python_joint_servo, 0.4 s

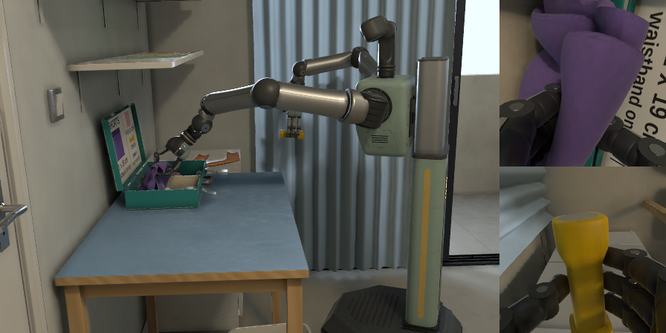R joints 133 53 -134 102 -73 16 17, 550 -383 896, 13 -3 -99, -43 90 -9, 23, tips 0 -19 143, 23 22 146, 0 22 146, -23 23 147. L joints 107 37 -120 71 -55 -22 -29, 800 408 891, 63 36 -69, 61 33 72, 4, tips 0 9 144, 23 -4 147, 0 -13 149, -23 -21 145. Torso joints 588. Base. Camera -245 1987 1352, 38 -89 -24, -92 -39 -3
right.servo_j([2.329, 0.921, -2.343, 1.773, -1.277, 0.280, 0.300])
right.gripper.move(0.023)
right.move_thumb(0.000, -0.019, 0.143)
right.move_index(0.023, 0.022, 0.146)
right.move_middle(0.000, 0.022, 0.146)
right.move_ring(-0.023, 0.023, 0.147)
left.servo_j([1.873, 0.647, -2.093, 1.238, -0.953, -0.390, -0.507])
left.gripper.move(0.004)
left.move_thumb(0.000, 0.009, 0.144)
left.move_index(0.023, -0.004, 0.147)
left.move_middle(0.000, -0.013, 0.149)
left.move_ring(-0.023, -0.021, 0.145)
torso.move(0.588)
base.move(0.000, 0.000, 0.000)

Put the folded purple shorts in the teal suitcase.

right.gripper.move(0.008)
right.move_thumb(0.000, -0.003, 0.137)
right.move_index(0.023, 0.014, 0.144)
right.move_middle(0.000, 0.013, 0.144)
right.move_ring(-0.023, 0.015, 0.145)
left.servo_j([1.860, 0.688, -2.087, 1.299, -0.948, -0.357, -0.530])
left.gripper.move(0.000)
left.move_thumb(0.000, -0.006, 0.137)
left.move_index(0.023, 0.004, 0.143)
left.move_middle(0.000, 0.002, 0.143)
left.move_ring(-0.023, -0.020, 0.144)
